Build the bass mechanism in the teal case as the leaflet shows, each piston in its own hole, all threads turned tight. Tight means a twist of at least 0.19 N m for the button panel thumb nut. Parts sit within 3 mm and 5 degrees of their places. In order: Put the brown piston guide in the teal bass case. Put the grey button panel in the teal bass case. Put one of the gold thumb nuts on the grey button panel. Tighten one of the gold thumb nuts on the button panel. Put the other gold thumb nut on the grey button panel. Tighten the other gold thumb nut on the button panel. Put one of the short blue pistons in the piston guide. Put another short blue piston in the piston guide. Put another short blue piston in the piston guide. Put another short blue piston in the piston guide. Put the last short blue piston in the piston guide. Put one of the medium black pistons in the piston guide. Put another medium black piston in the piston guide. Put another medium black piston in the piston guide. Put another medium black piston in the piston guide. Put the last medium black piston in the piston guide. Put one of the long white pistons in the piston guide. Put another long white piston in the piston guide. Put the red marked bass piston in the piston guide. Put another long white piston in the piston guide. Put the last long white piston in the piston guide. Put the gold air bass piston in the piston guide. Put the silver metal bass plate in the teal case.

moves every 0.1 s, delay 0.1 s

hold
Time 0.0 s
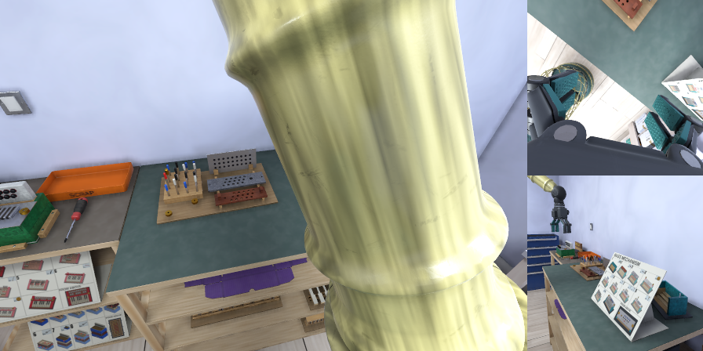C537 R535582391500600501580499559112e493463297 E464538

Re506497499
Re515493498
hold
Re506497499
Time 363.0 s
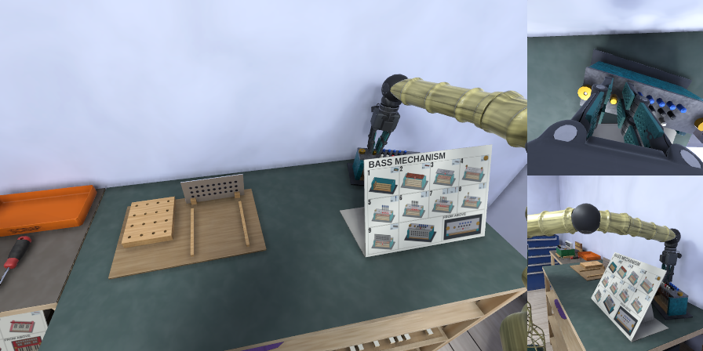C540 R609634458498600499599502489019e636558343 E495541

R469485491501488500500e502495498
R455491488501482500500e499493499
R446497485501478500500e495493503
R441500484500477500500e492495505
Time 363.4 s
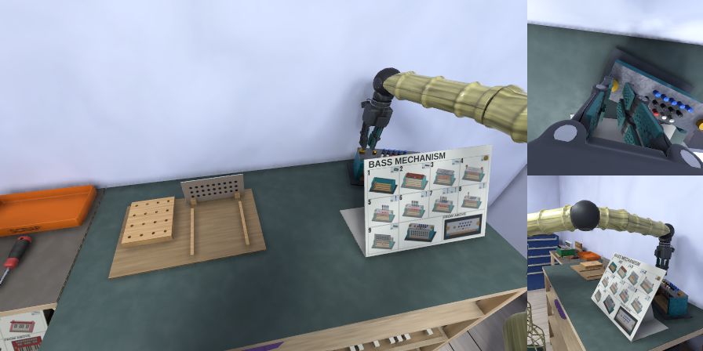C540 R597630455498600499600502506019e637556343 E495541

R441501484500477501503e490497507
R441501484500476501500e489498507
R441501484501476501500e486498510
R441501484501477501500e484498511
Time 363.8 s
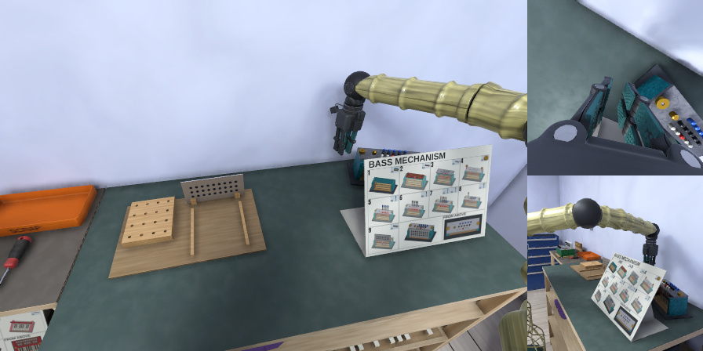C540 R568630446499600500589501545022e631554346 E495541

R441501484500477501500e482498511
R441502484500476501500e479498513
R442502484501477501500e477498514
R442502483501477500500e476500514
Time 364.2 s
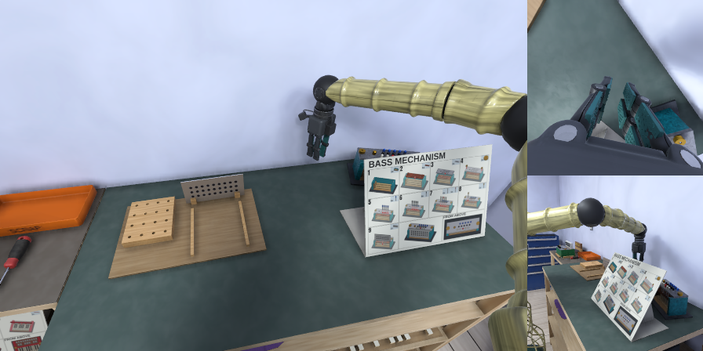C540 R543631439498600501567500574022e622553352 E495541

R441501483501477500500e473501515
R440501484500476501500e470500515
R441501484500476501503e468500515
R442501484501477500500e468501514
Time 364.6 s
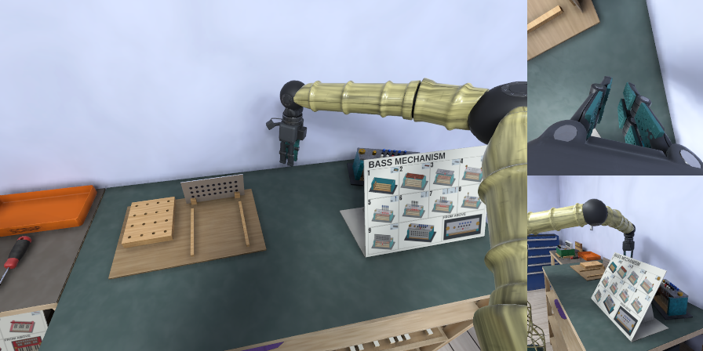C540 R517632431498600501537499593022e608552358 E495541

R442501484501477500500e465501514
R442502484501477501500e463503514
R442502484501477501500e464503512
R449501486500479500500e465502510
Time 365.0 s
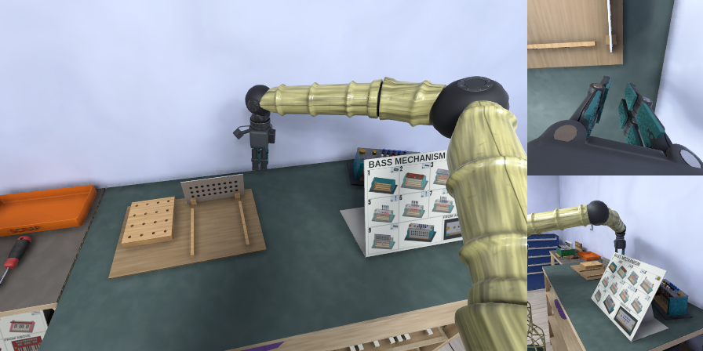C540 R492633424498600502502498600025e592553364 E495541

R458500488500483500500e469501508
R471500492501489500500e479501505
R482500495501493501500e488502503
R493500498
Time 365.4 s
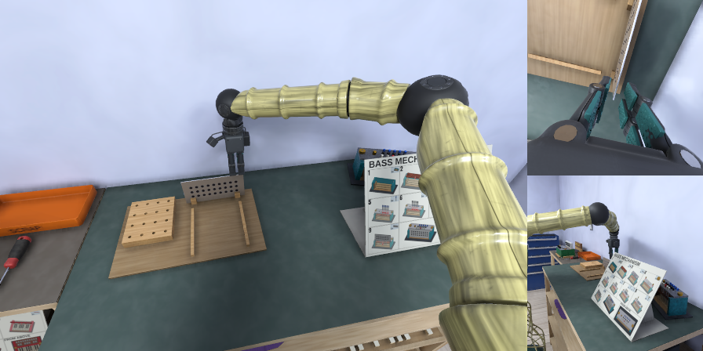C540 R476633419499600503481497598025e583553366 E495541

R498500499500499500500
hold
hold
hold
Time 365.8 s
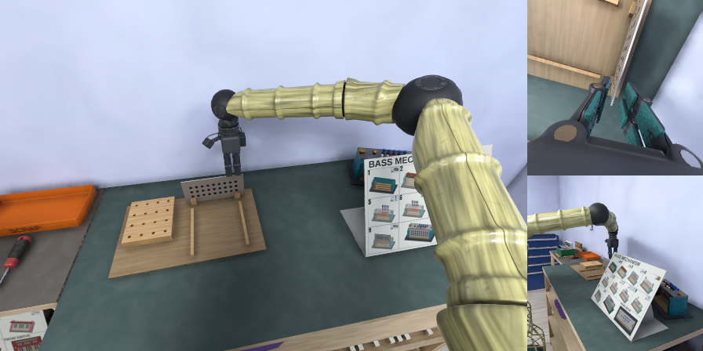C540 R474633419498600503478497597025e582554367 E495541

hold
R501500500
R501500500
R501500500
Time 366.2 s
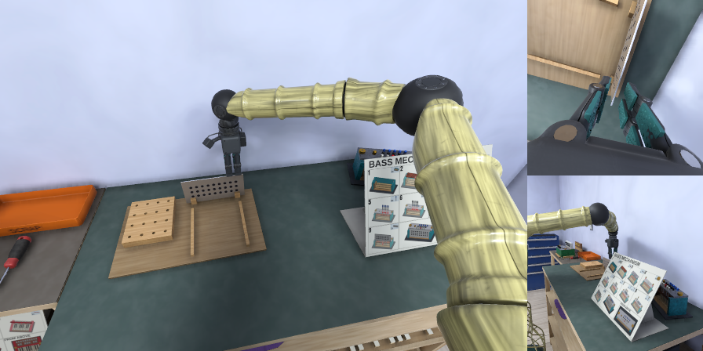C540 R475633419498600503478497597025e582554366 E495541

hold
hold
hold
R499503500500500500497
R499507501500500500495
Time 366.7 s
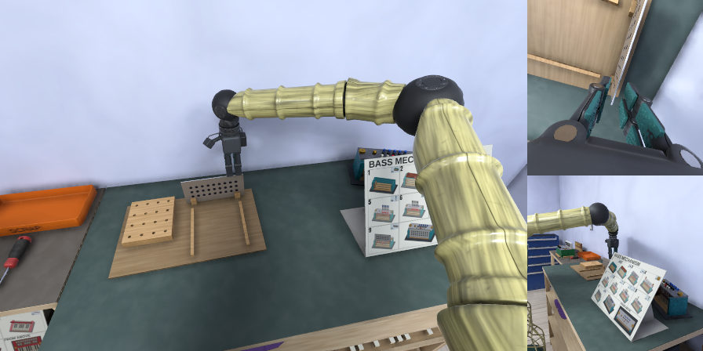C540 R475633419498600503478497597025e582554367 E495541

R499512501
R499514500
R499512499499500500500
R500508500e500507501
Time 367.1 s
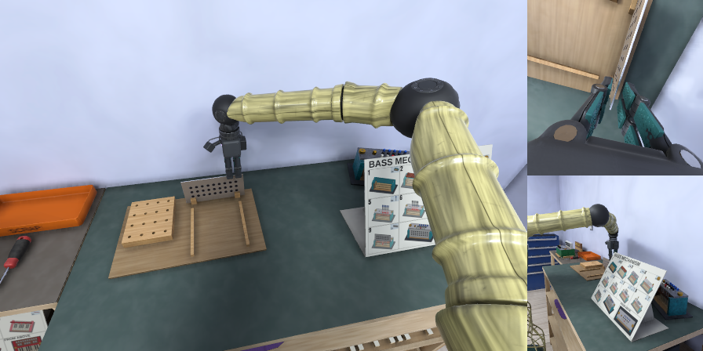C540 R474638419498600503478497597020e581555367 E495541

R500504500e500505501
Re501501500
hold
R500499500500500500480
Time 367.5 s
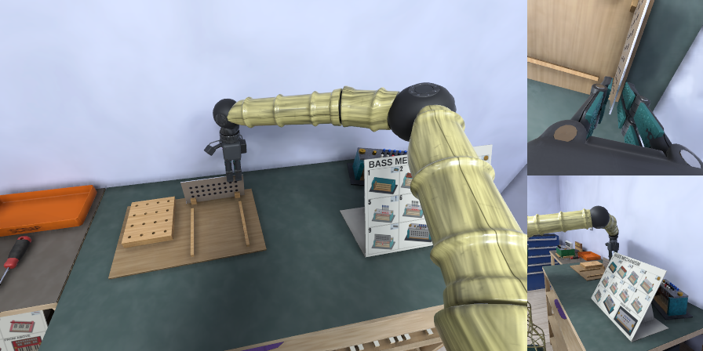C540 R474640419498600502478498597020e581557367 E495541

hold
R500500500
hold
hold
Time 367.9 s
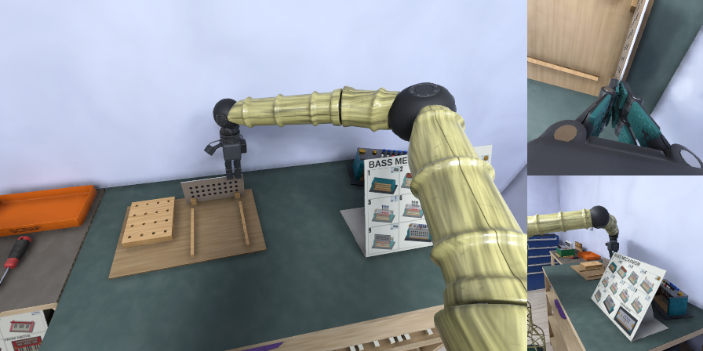C540 R475640419498600502478498597003e581557367 E495541

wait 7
R499500499
hold
hold
hold
R499494500
R499486500
R502473501e504487497
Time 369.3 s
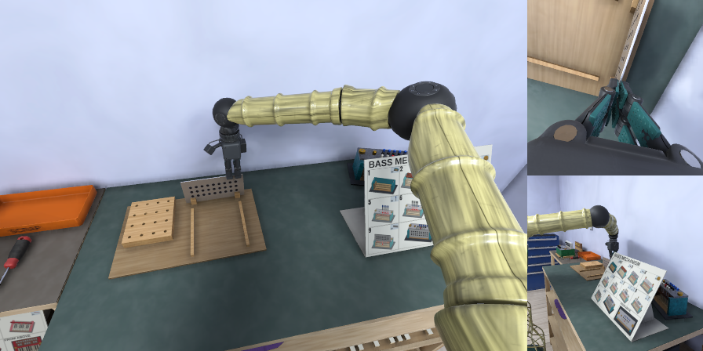C540 R474637419499600502478498597003e581555367 E495541

R507464501e508485496
R519464502500501500500e518484493
R530470503500502500500e527487491
R543480504500503500500e536492489
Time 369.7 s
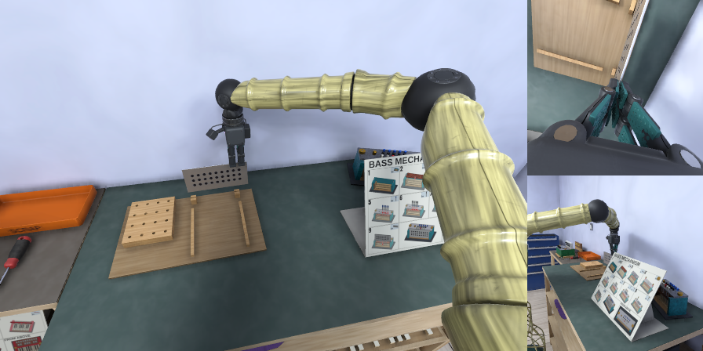C540 R482623420499600502479497598003e588549364 E495541

R551488506500503500500e541496487
R555494506499503500500e542497485
R555495506499504500500e541498484
R554493505500504500500e540499483
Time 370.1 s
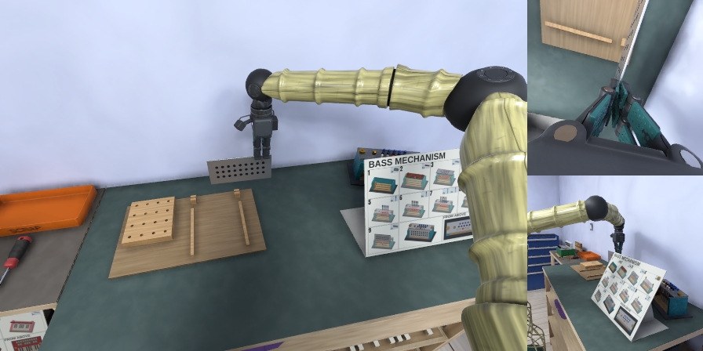C540 R502620423499600502483498599003e602548360 E495541

R553493505500503500500e538500482
R553494505500503500500e535500482
R554494506500503500500e534500481
R554493506500503500500e533503481
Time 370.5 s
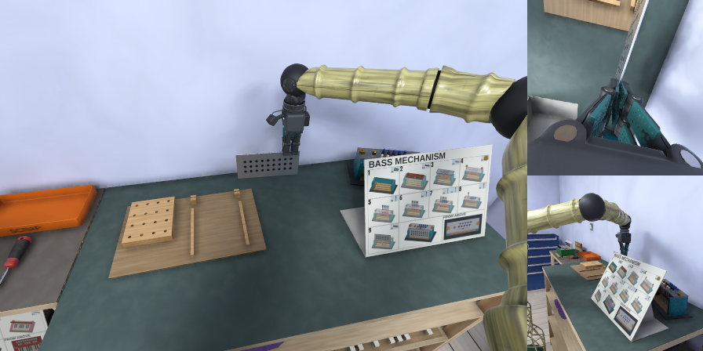C540 R529617426499600503489497599003e623547350 E495541

R554493505500504500500e532503480
R554494505500504500500e529501480
R553494505500503500500e527501480
R553493505500503500500e525502481
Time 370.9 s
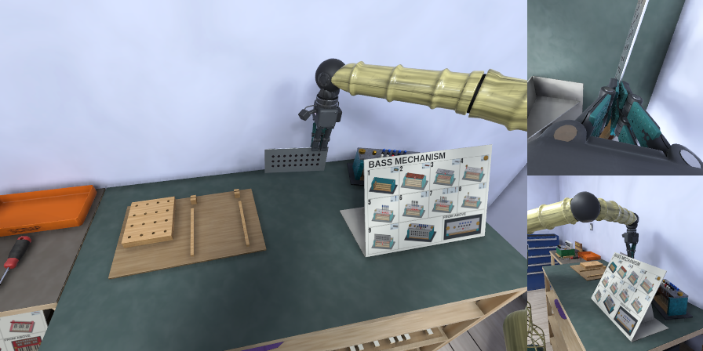C540 R553615429499600503494497600003e636548341 E495541

R554493506500503499500e524504481
R554493505500503500500e523504481
R553494505500503500500e521502481
R554493505500503500500e519502482
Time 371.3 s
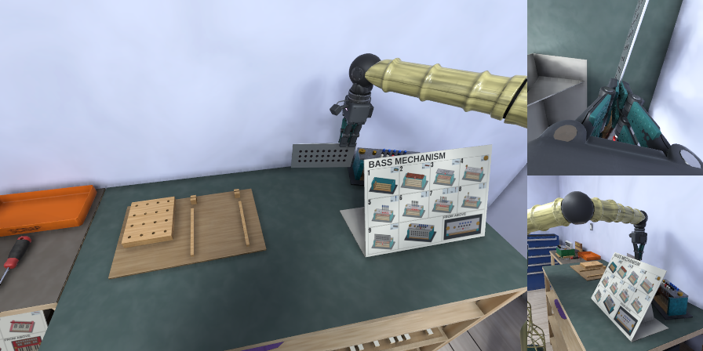C540 R577612432500600503499497600003e647550332 E495541

R553494505500504499500e517505484
R553493506500504500500e516505484
R553493506500503500500e514503485
R554493505500503500500e513503486
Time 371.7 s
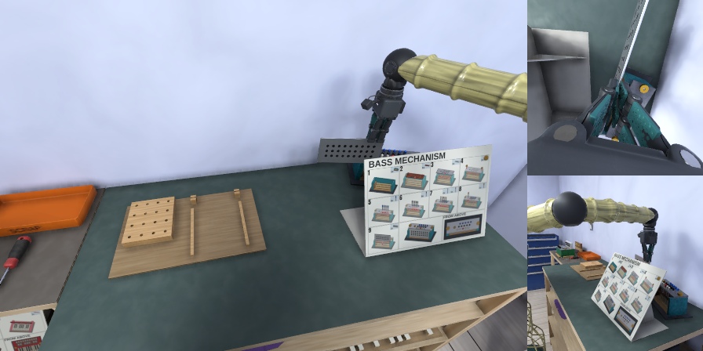C540 R602610435500600502504498600003e654551325 E495541

R553493505501503499500e511502488
R553493505501503499500e510503489
R552494505500503500500e507503493
R550497505500503500500e506503493
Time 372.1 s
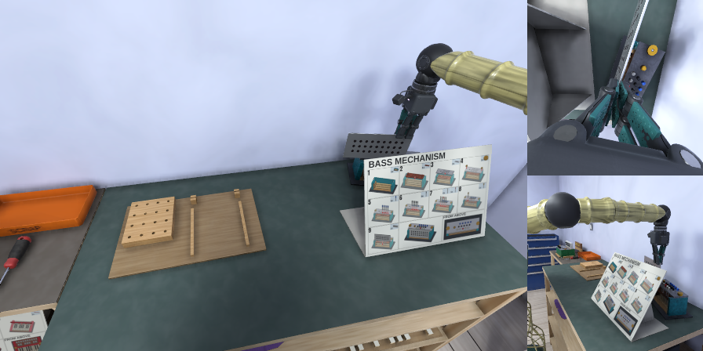C540 R623608437500600502508498600003e658553322 E495541

R545500505501503499500e505503494
R534506503501502499500e504505496
R523511502500501500500
R511513501500501500500
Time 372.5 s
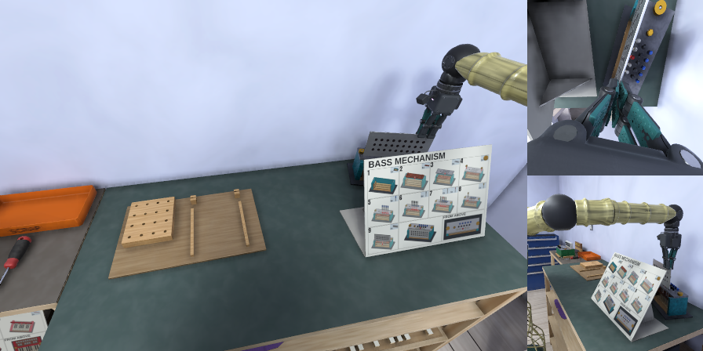C540 R641609439501600502512498599003e660554320 E495541

R502511500
R498505499
hold
hold
